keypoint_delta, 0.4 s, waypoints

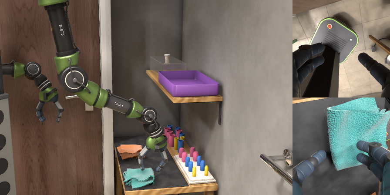R 20 682 1500, -22 98 -2, -97 -22 -8, 50, tips 0 -34 145, 12 33 147, -12 33 147. L -446 526 1688, 0 100 0, 98 0 -18, 56, tips 0 37 145, 12 -36 147, -12 -36 146. Base. Camera 1480, 0 24 97, 100 0 0

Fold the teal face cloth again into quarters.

R500530499505500501496498500t500500500i500500500m500500500 L500500500i500499500m500500500
